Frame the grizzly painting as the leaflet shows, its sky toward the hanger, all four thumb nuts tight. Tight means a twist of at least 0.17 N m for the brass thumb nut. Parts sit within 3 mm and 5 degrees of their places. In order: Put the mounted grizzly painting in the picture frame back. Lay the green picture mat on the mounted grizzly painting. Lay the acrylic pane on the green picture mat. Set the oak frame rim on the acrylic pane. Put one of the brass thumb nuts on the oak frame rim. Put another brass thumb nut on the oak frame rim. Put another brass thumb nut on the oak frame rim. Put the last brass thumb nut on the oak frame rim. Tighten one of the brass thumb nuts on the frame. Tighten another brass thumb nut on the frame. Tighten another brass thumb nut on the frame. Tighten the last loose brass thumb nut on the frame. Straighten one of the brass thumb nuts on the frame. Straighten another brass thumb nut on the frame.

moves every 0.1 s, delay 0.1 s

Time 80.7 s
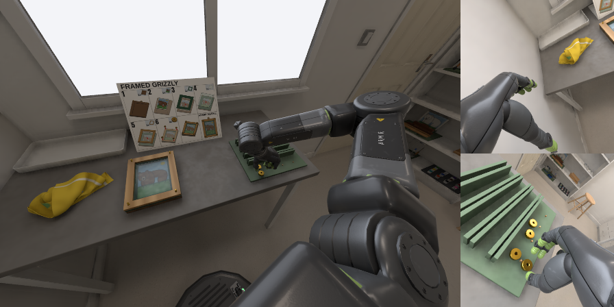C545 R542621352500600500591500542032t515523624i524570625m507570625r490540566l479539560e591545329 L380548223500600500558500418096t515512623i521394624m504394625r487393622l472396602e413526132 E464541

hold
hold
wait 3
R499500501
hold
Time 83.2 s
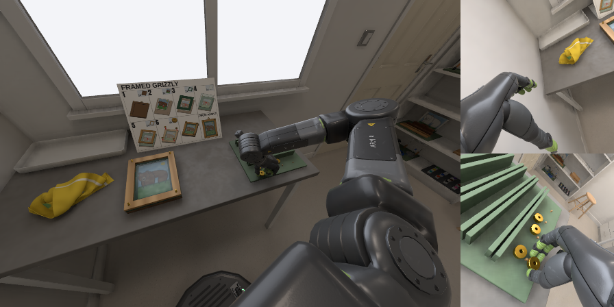C545 R543630352500600500591500542019t515529625i524564625m507562626r490540566l479539560e590549331 L380548223500600500558500418096t515512623i521394624m504394625r487393622l472396602e413527132 E464541

Rt501517495i499493498m499493497
Rm500493497r500500497l501500497
R500499501i499492498r500500497l501501498
R500490500m500493497l501501498
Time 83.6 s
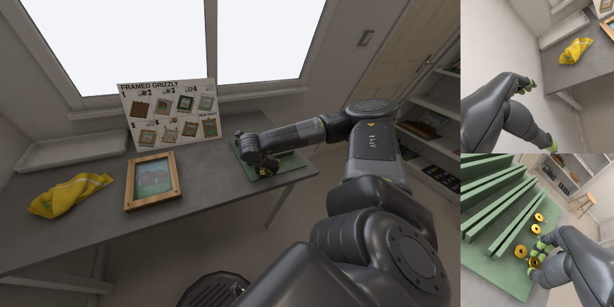C545 R543630352500600500591500542017t515531624i523563625m506562625r490540562l479539556e589549331 L380548223500600500558500418096t515512623i521394624m504394625r487393622l472396602e413527132 E464541

R497480501500499500500r500500497l500500498
R485473503500492500500
R471473506500485500500r500501497l500500498
R457477510500477500500
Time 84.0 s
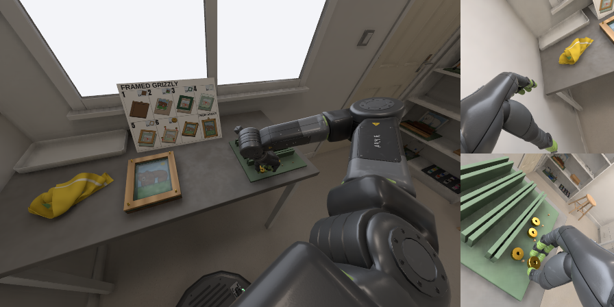C545 R539622353500600500588500548017t514531624i524563626m506562625r490540559l479540554e588546331 L380548223500600500558500418096t515512623i521394624m504394625r487393622l472396602e412527132 E464541

R449483511500473499500r500501498l500501498
R447488512500470500500
R447491511500468500500e472487511
R450493511500467501500r499501499l500501499e475488508
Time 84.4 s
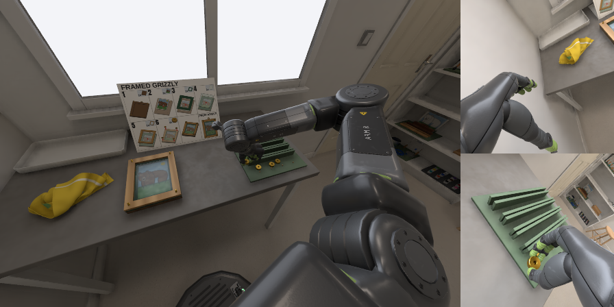C545 R520615357500600499563500578016t514531624i524563626m506562625r490541557l478541552e576541336 L380548223500600500558500418096t515512623i521394624m504394625r487393622l472396602e413527132 E464540

R452494510500467500500
R453495511500467501500
R453496511500467501500
R454497511500467501500
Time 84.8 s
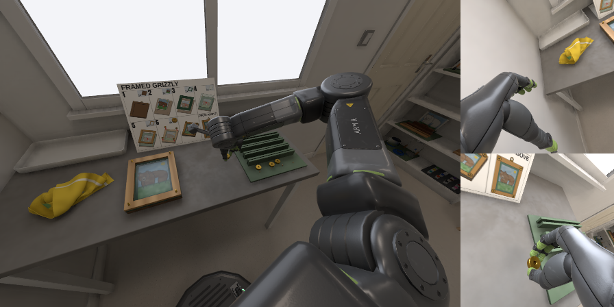C545 R500613361501600499522500598016t514531624i524563626m506562625r490542556l478542551e568539339 L380549223500600500558500419096t515512623i521394624m504394625r487393622l472396602e413527132 E464541

R453498510500467501500
R454499510500468501500
R452499511500467501500e479498504
R450501511500467501500e477499504 Le499503501
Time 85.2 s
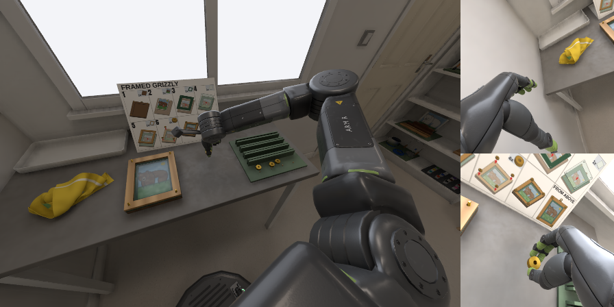C545 R481613365501600500476501597016t514531624i524563626m506562625r490542556l478542551e560538341 L380548223500600500558500418096t515512623i521394624m504394625r487393622l472396602e413527132 E464540

R449502512500467501500e472502504
R447502512500468501500e469504503 Le501497499
R447505512500470501500e464508503
R450507512500474502500t500514496i499492497r500501499e461511502
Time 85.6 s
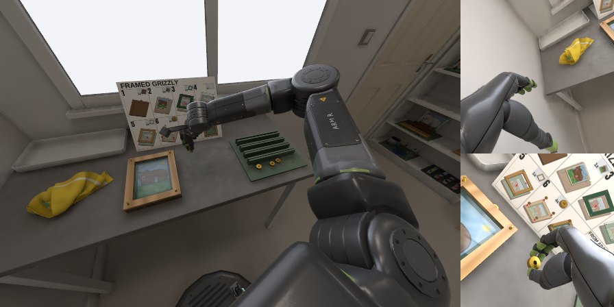C545 R460613370502600500436501577016t514531624i524563626m506562625r490542556l478542551e547539342 L380548223500600500558500418096t515512623i521394624m504394625r487393622l472396602e413526132 E464541

R455510511500479502500
R466509509500487501500
R478508506500495501500
R490504503
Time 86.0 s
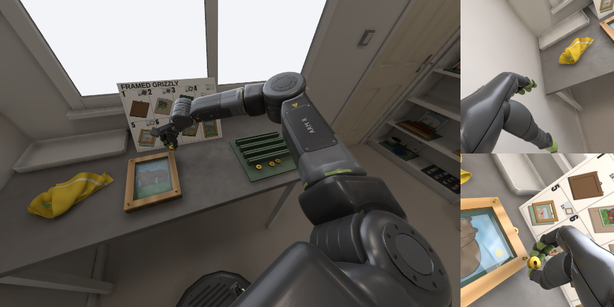C545 R443617374502600500419501558016t513531624i524562625m506562625r490543556l478542551e535544342 L380548223500600500558500418096t515512623i521394624m504394625r487393622l472396602e413526132 E464541

hold
R502500501
hold
Rt503515496
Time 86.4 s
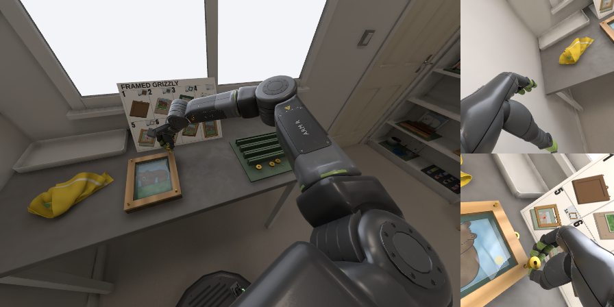C545 R441618374500600500419500558016t513531624i524562625m506562625r490543556l478542551e534545342 L380548223500600500558500418096t515512623i521394624m504394625r487393622l472396602e413526132 E464541

hold
hold
hold
hold
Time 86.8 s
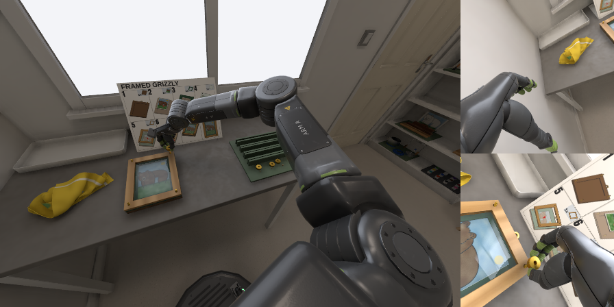C545 R441618374500600500419500558016t514531624i524563625m506561625r490543556l478542551e534545342 L380548223500600500558500418096t515512623i521394624m504394625r487393622l472396602e413526132 E464541

R502498500
hold
R502498500
hold
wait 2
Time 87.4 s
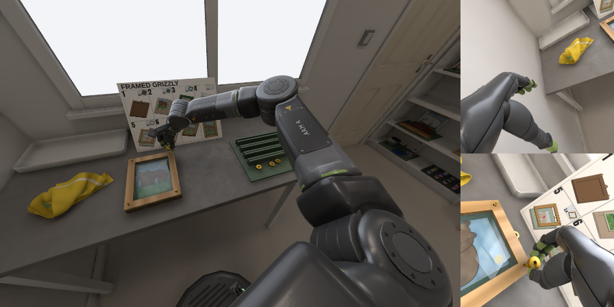C545 R442618374500600500419500558016t514531624i524563625m506561625r490543556l478542551e534544342 L380548223500600500558500418096t515512623i521394624m504394625r487393622l472396602e413526132 E464541

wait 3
R501501499
R501503499
R500505498500499501500
R500505499
R501505499
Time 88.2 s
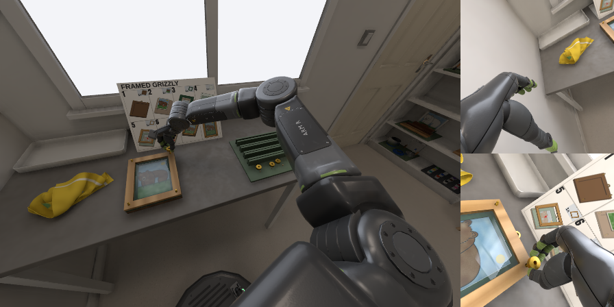C545 R442620373500600500418500558016t514531624i524563625m506561625r490543556l478542551e534545342 L380548223500600500558500418096t515512623i521394624m504394625r487393622l472396602e413526132 E464541

R501505500
R501505500
R501505500
R501505500
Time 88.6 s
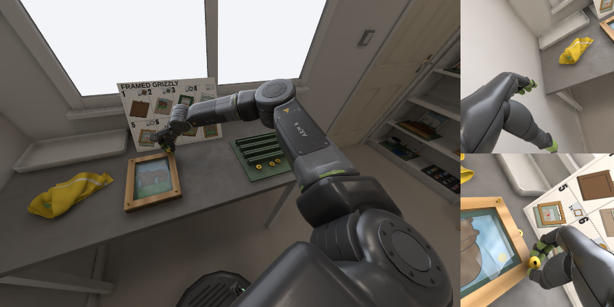C545 R442622373500600500418500558016t514531624i524563625m506561625r490543556l478542551e534547342 L380548223500600500558500418096t515512623i521394624m504394625r487393622l472396602e413526132 E464541

R501503500
R501501500
hold
hold
R501501500500516499500e495507500
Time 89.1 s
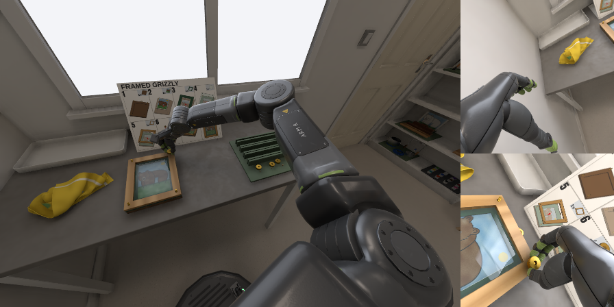C545 R442623374500600500418500558016t514531624i524563625m506561625r490543556l478542551e534547342 L380548223500600500558500418096t515512623i521394624m504394625r487393622l472396602e413526132 E464541

R501501500500532500500e493511499
R500500500500542500500
R500500500500549500500
R500500501500556500500
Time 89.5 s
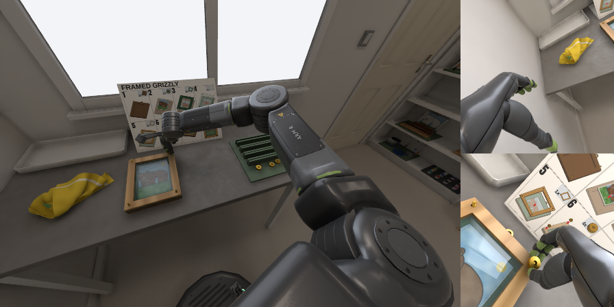C545 R441624374500600499458501591016t514531624i524562625m506561625r490543556l478542551e527550341 L380549223500600500558500418096t515512623i521394624m504394625r487393622l472396602e413527132 E464540

R501500501501560500500
R501500501501559500500m500494498
R501500501500555499500
R501500502500552499500
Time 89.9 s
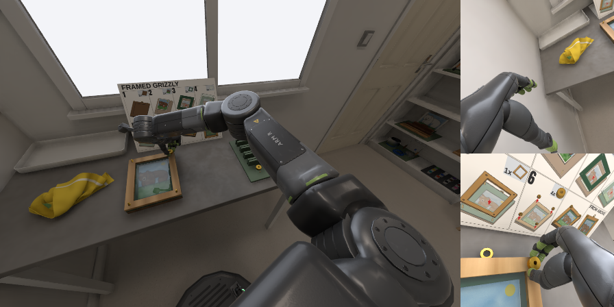C545 R442624374499600500536500593016t513530625i524562625m506561625r490543556l478542551e508554334 L380549223500600500558500418096t515512623i521394624m504394625r487393622l472396602e413526132 E464541

R501500501500537500500
R502500501500518500500
R502500501500505500500
hold
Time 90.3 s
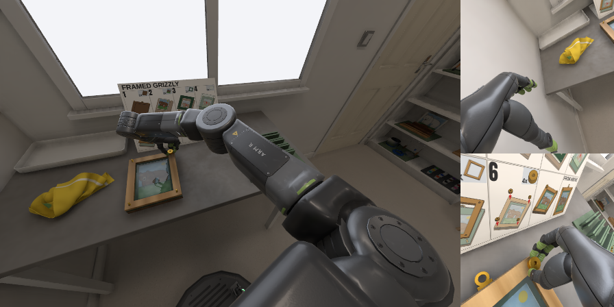C545 R442624374500600500564500577016t513530625i524562625m506561625r490543556l478542551e499557328 L380549223500600500558500418096t515512623i521394624m504394625r487393622l472396602e413526132 E464541

hold
Rt503510498i499496499m500496499
Rt501502500i500499500m500499500
Rt500499500i500501500m500501500
Rt500499500i500502500m500502500
Rt500499500i500502500m500503500
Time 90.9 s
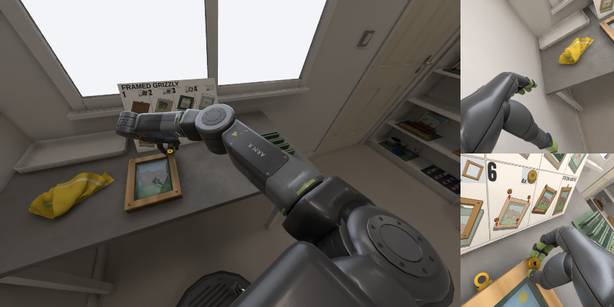C545 R442624374500600500564500576020t513528625i524563625m506562625r490543556l478542551e498558328 L380549223500600500558500418096t515512623i521394624m504394625r487393622l472396602e413526132 E464541

Rt500499500i500503500m500503500
Rt501495499i500506500m500506500r500499502l500499501
Rt502495499i500505500r500498506l500500503
Rt502497499m500504500r500499504l500499504
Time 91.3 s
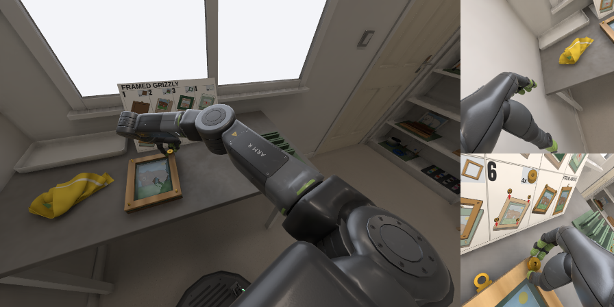C545 R442624374500600500565500576030t514524624i524568625m506568625r490541558l478541552e498558328 L380549223500600500558500418096t515512623i521394624m504394625r487393622l472396602e413526132 E464541

Rt501500500r500497504l501497504
Rr500499505l501498505
hold
Rr500501503
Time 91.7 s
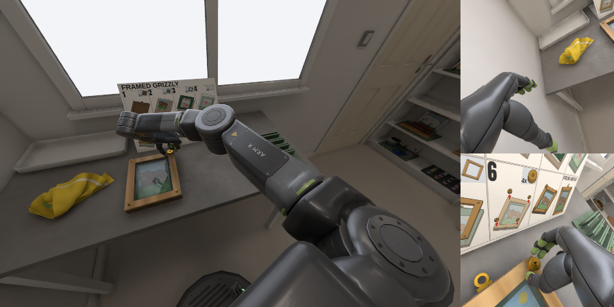C545 R442624374500600500564500576031t514523624i524569625m506570625r490540564l478539558e498558328 L380549223500600500558500418096t515512623i521394624m504394625r487393622l472396602e413526132 E464541

Rl500500501
Rr500500501
hold
R503492500
R506483499
R518477498500502500500
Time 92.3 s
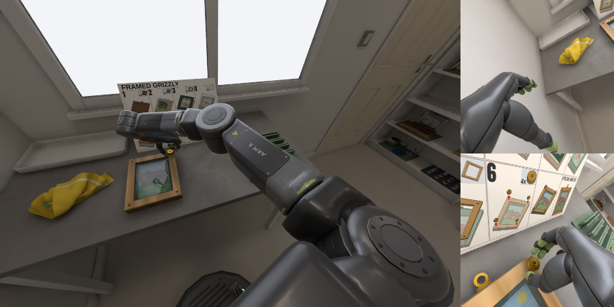C545 R443621374500600500565500576031t515524624i524569625m506570625r490540566l478539559e500556329 L380549223500600500558500418096t515512623i521394624m504394625r487393622l472396602e414526132 E464541

R534477496500504500500
R548479495500507500500
R555481494500508500500
R556483493499509500500
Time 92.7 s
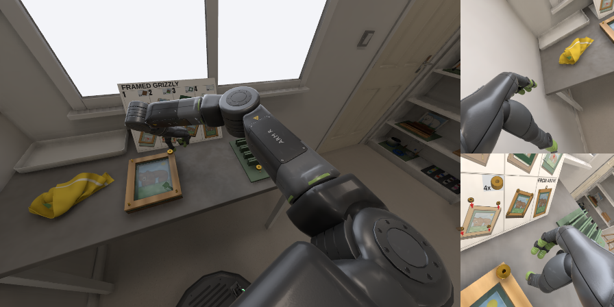C545 R459613372499600501570500571031t515524624i524569625m506570625r490540566l478539559e517548338 L380549223500600500558500418096t515512623i521394624m504394625r487393622l472396602e413526132 E464541

R556485493499509500500e548480513
R557487493499510499500e545475508
R559490493499511499500e545477505
R559492493499511499500e548485503
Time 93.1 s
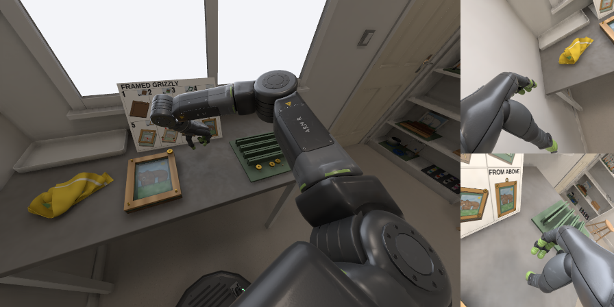C545 R481607368500600501579500561031t515524624i524569625m506570625r490540566l478539559e536539341 L380548223500600500558500418096t515512623i521394624m504394625r487393622l472396602e413526132 E464540

R559495493499511499500e550492501
R559496493499511500500
R559500493499511500500
R558504494500510499500
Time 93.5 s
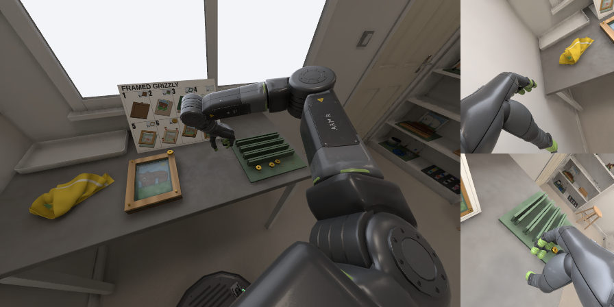C545 R504607366499600500587501549031t515524624i524569625m506570625r490540566l478539559e556538341 L380549223500600500558500418096t515512623i521394624m504394625r487393622l472396602e413527132 E464540

R557506494500510499500
R556511494499509499500
R554515493499509500500
R549521494500508500500
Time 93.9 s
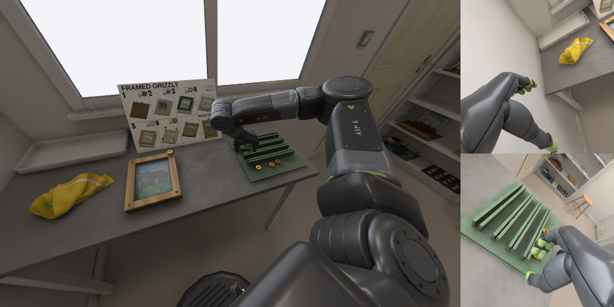C545 R527611363500600500593500537031t515524624i524569625m506570625r490540566l478539559e576542337 L380549223500600500558500418096t515512623i521394624m504394625r487393622l472396602e413527132 E464541

R542525495500506499500
R531524496500504499500
R520519498
R509512499
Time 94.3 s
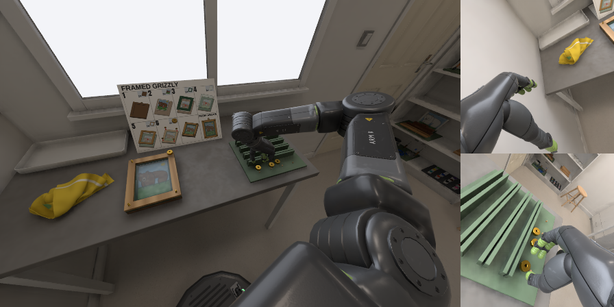C545 R540620361500600500595500531031t515524624i524569625m506570625r490540566l478539559e586547332 L380549223500600500558500418096t515512623i521394624m504394625r487393622l472396602e412527132 E464541

hold
hold
R500499501
hold
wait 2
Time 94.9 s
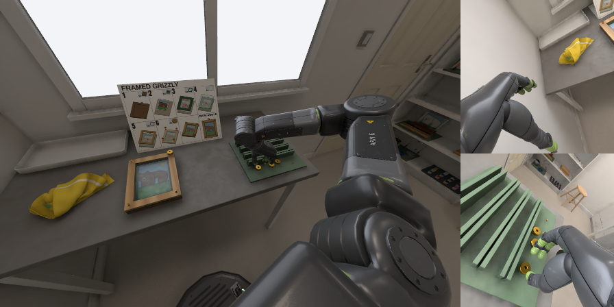C545 R541621361500600500595500531031t515524624i524569625m506570625r490540566l478539559e587548332 L380549223500600500558500418096t515512623i521394624m504394625r487393622l472396602e413527132 E464541

hold
hold
R498500500
hold
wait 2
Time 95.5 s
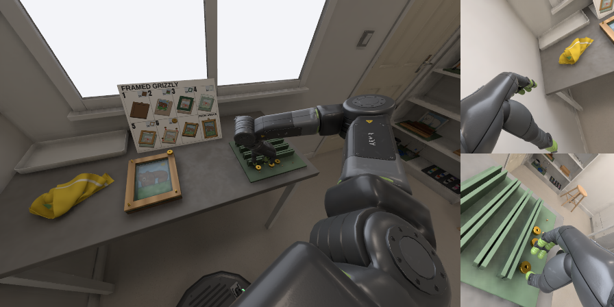C545 R541622361500600500595500531031t515524624i524569625m506570625r490540566l478539559e586548332 L380549223500600500558500418096t515512623i521394624m504394625r487393622l472396602e413527132 E464541

R500507501499500500500
R500514501
R500517501
R500515500500501501500
R500513500
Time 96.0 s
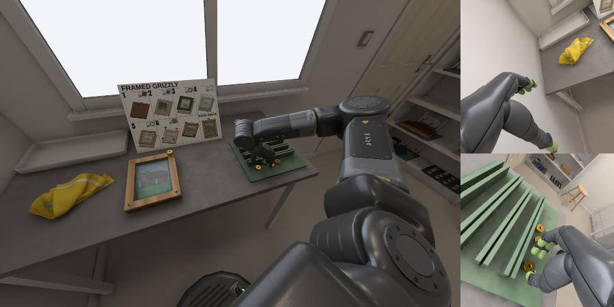C545 R541627361500600499595500531031t515524624i524569625m506570625r490540566l478539559e585550333 L380549223500600500558500418096t515512623i521394624m504394625r487393622l472396602e413527132 E464541

R500510500
R500506500
hold
hold
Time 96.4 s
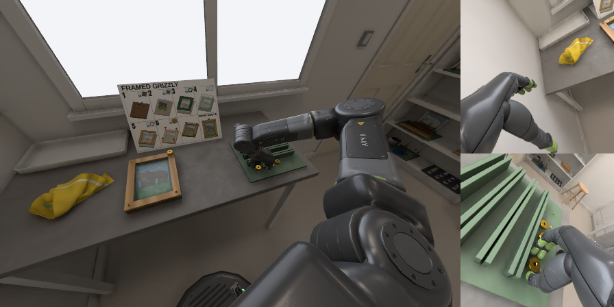C545 R541630361500600500595501530031t514524624i524569625m506570625r490540566l478539559e585550334 L380549223500600500558500418096t515512623i521394624m504394625r487393622l472396602e413527132 E464541

Rt501505500i500496500m500495500
hold
Rm500495500
Rt500505500i500496500m500495500
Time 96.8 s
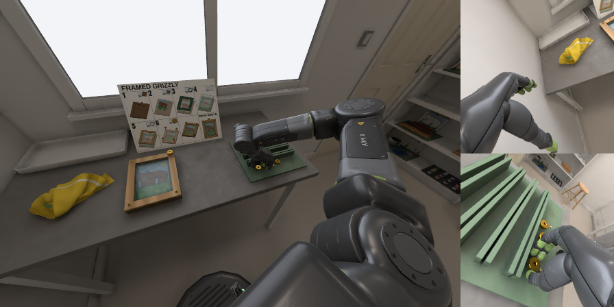C545 R541630361499600500595501530024t515526625i524566625m506565625r490540566l478539559e585550334 L380549223500600500558500418096t515512623i521394624m504394625r487393622l472396602e413527132 E464541

Rt500505500m500495500
Rt500506500i500496500m500495500
Rt500501500i500496501m500500499
Rt500501499i500496500m500501499
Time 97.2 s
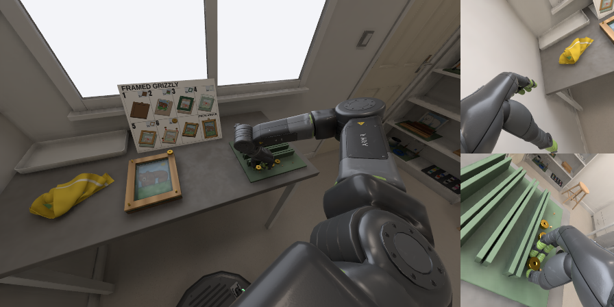C545 R541630361499600500595501530020t515527625i524562626m506562626r490540566l478539559e585550334 L380549223500600500558500418096t515512623i521394624m504394625r487393622l472396602e413527132 E464541

Rt500507498i499499499m500497499
Rt501513497i499498498m500494499r500500498l501500499
Rt502518496i499495498m500492498r500500497l501501497
Rt502518495i499494498
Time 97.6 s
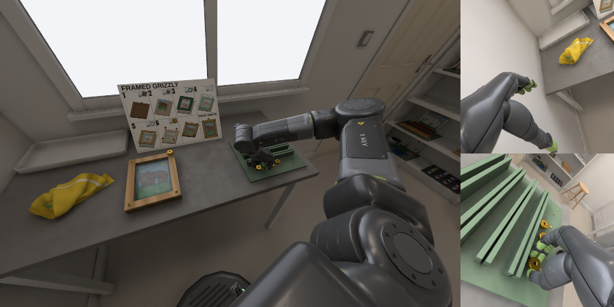C545 R541630361499600500595501530018t515529625i524562625m507562626r490540564l479539558e585550334 L380549223500600500558500418096t515512623i521394624m504394625r487393622l472396602e413527132 E464541

Rm499492496r500500497l501501497
Ri499493498r500500497
Rt501516496l500500498
R500495500m500492497r500500497l500500498
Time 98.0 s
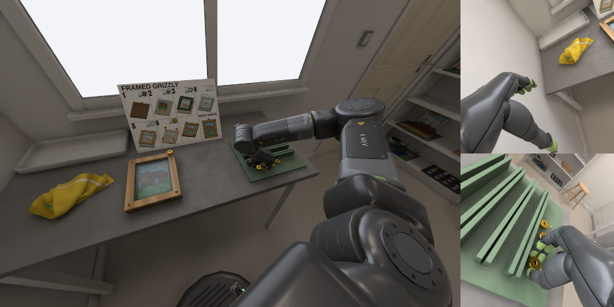C545 R541630361499600500595501530017t515530625i524562625m506562625r490540561l479540555e585550334 L380549223500600500558500418096t515512623i521394624m504394625r487393622l472396602e413527132 E464541

R499486500
R492479494500496499500r500501497l500501498
R480478483500490499500
R465480477500484500500
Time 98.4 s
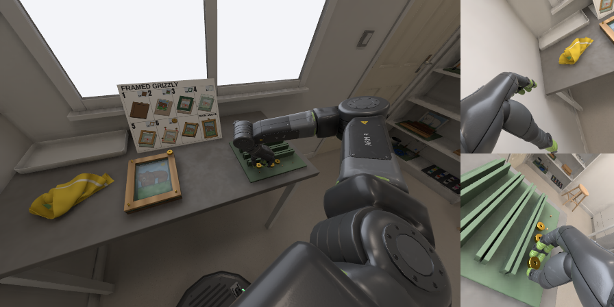C545 R537624358500600500593500536017t515530625i524562625m506562625r490541558l478541552e584549333 L380549223500600500558500418096t515512623i521394624m504394625r487393622l472396602e412527132 E464541

R453483479500480500500m499491496r500501499l500501499
R447487485500477500500e462487515
R444489490499474500500
R443490494499472500500m500491497r500501499
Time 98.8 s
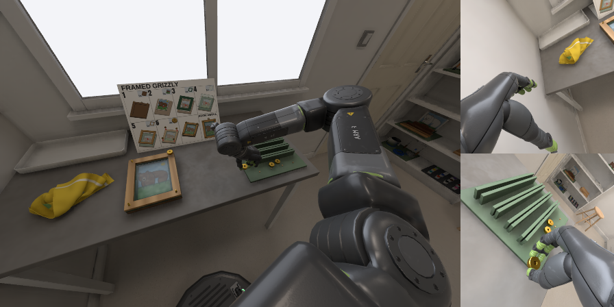C545 R517617351500600500578500563017t515530625i524562625m506562625r490542557l478542551e570544339 L380549223500600500558500418096t515512623i521394624m504394625r487393622l472396602e413526132 E464541

R443491498500471500500
R443493500500470500500
R443494501500469501500
R443495502500468501500
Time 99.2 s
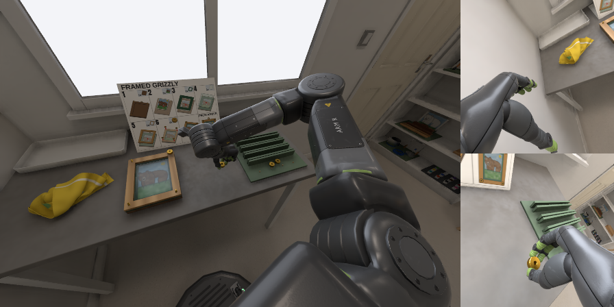C545 R494614350501600499545500589017t515530625i524562625m506562626r490542556l478542551e555541342 L380548223500600500558500418096t515512623i521394624m504394625r487393622l472396602e413526132 E464541

R444496503500468501500e471492500
R443496505500467501500
R444496506500467501500
R444498506500468501500
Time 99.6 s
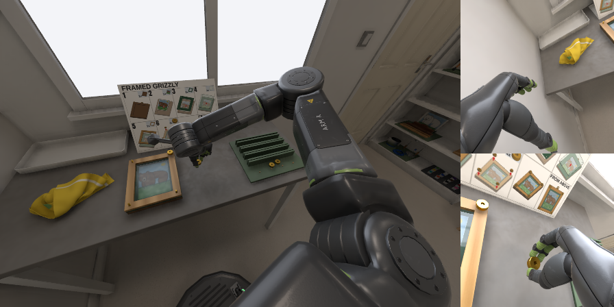C545 R471614352501600500501500600017t515530625i524562625m506562626r490542556l478542551e543539342 L380549223500600500558500419096t515512623i521394624m504394625r487393622l472396602e413527132 E464540

R443498507500468501500
R444499508500468501500
R445500508500469501500
R444501508500470501500
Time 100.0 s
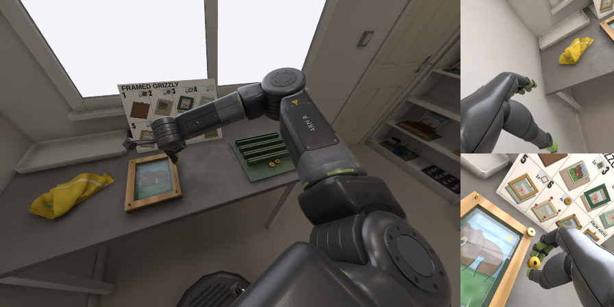C545 R447613355502600500458501591017t515530625i524562625m506562626r490542556l478542551e533540341 L380549223500600500558500418096t515512623i521394624m504394625r487393622l472396602e413527132 E464541

R444502509500472501500
R443502510500473502500
R445503509499476502500
R447505509500479502500
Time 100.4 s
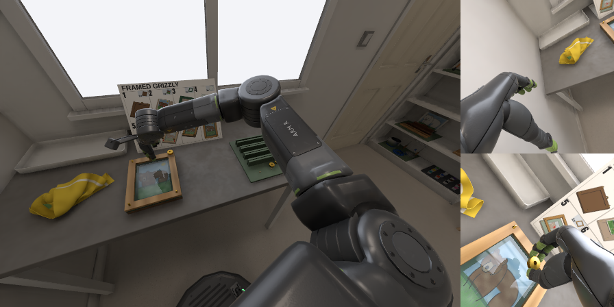C545 R424615358502600499427502568017t515530625i524562625m506562626r490542556l478542551e518546338 L380549223500600500558500419096t515512623i521394624m504394625r487393622l472396602e413527132 E464541

R451507508500482501500
R460509507500487501500
R472509505
R484506503
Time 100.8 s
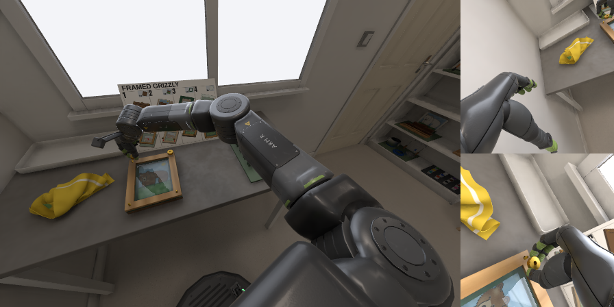C545 R407618360502600499415502553017t515530625i524562625m506562626r490542556l478542551e503554331 L380549223500600500558500419096t515512623i521394624m504394625r487393622l472396602e413527132 E464541

R494502502501500501500t501515495m500490495r499501500
hold
hold
hold
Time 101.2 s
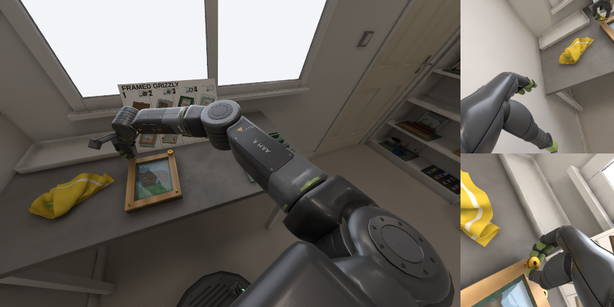C545 R405619361501600500415501553017t515529625i524561625m507561625r490543556l478542551e501556330 L380549223500600500558500418096t515512623i521394624m504394625r487393622l472396602e413527132 E464541

Rt500514497i499495499m499492497
Rt500512497i499496499m499494497
hold
Rm500493497
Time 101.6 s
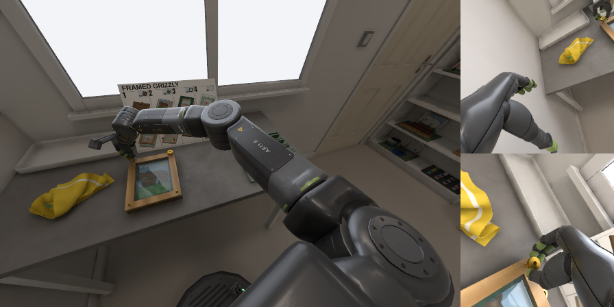C545 R405619361501600500415501553017t515529625i524562625m506561625r490543556l478542551e501556330 L380549223500600500558500418096t515512623i521394624m504394625r487393622l472396602e413527132 E464541

R502498500
hold
R502498500
hold
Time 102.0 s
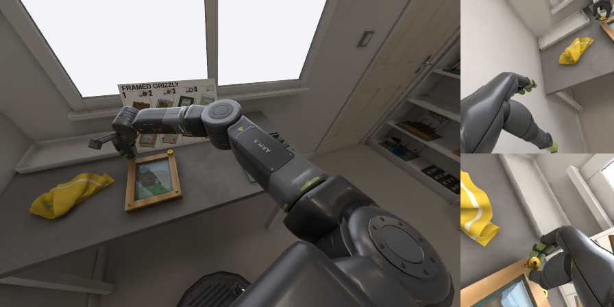C545 R406619361501600500415501553017t515529625i524562625m507561625r490543556l478542551e501555330 L380549223500600500558500418096t515512623i521394624m504394625r487393622l472396602e413527132 E464541

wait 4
R501500500
R501502499500500501500
R501504499
R501505499
R501505500
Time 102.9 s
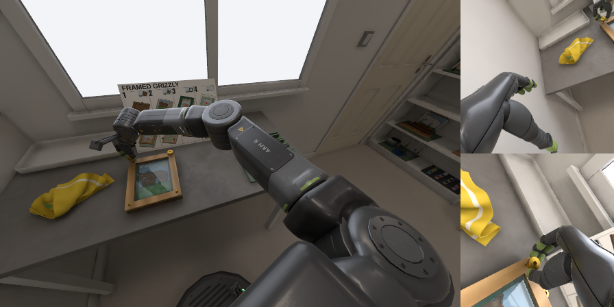C545 R406620360500600500415500553017t515529625i524562625m507561625r490543556l478542551e502556330 L380549223500600500558500418096t515512623i521394624m504394625r487393622l472396602e413527132 E464541

R501505500
R501505500
R501505500
R501504500
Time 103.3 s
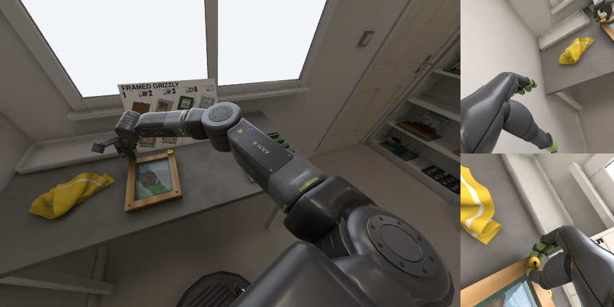C545 R406623360500600500415500553017t515529625i524562625m507561625r490543556l478542551e501558330 L380549223500600500558500418096t515512623i521394624m504394625r487393622l472396602e413527132 E464541

hold
hold
R502500499500503501500
R501500500500517500500e496499497
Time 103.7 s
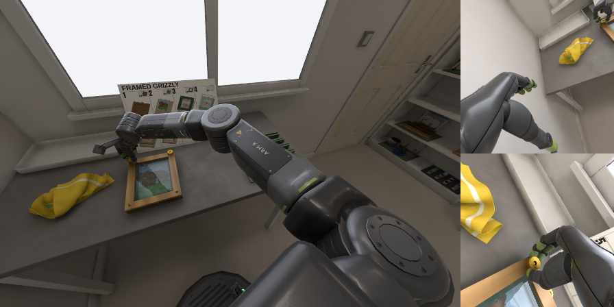C545 R405624361500600500416500553017t515529625i524562625m507561625r490543556l478542551e501558330 L380549223500600500558500418096t515512623i521394624m504394625r487393622l472396602e413527132 E464541

R501500500499531500500i499495498m499492497
R501500500500541500500t500513496i499494498m499491496
R500500500500546500500t501515496i499494498m499490496e470505476
R500499501500544500500e468515471
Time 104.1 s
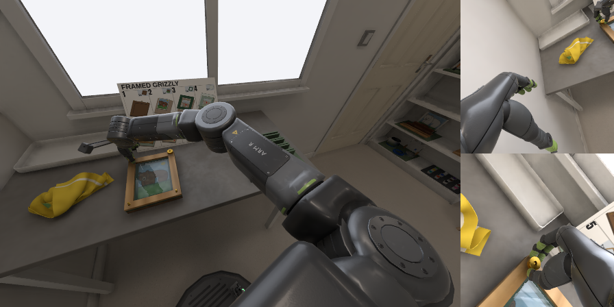C545 R406623360499600500446500584017t514529625i524561625m506561625r490543556l478542551e494557324 L380548223500600500558500418096t515512623i521394624m504394625r487393622l472396602e413526132 E464541

R501499501500538500500e468520467
R501500501500533500500t503516496
R502500500500524499500
hold
